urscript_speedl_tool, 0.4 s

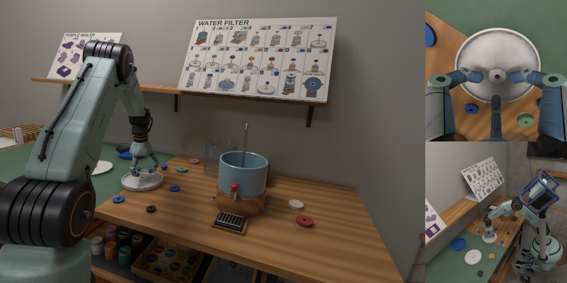R -286 437 906, 0 100 -1, 30 1 96, 49, tips 0 -32 133, 28 16 133, -28 16 133. Base. Camera 484, 2 29 96, 100 -5 0

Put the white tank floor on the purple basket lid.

speedl(in_tool([0.002, 0.003, 0.024, 0.00, 0.00, 0.00]), a=5)
rq_move(168)
set_thumb([0.000, 0.000, 0.000])
set_index([0.000, 0.000, 0.000])
set_middle([0.000, 0.000, 0.000])
set_base([0.000, 0.000, 0.000])
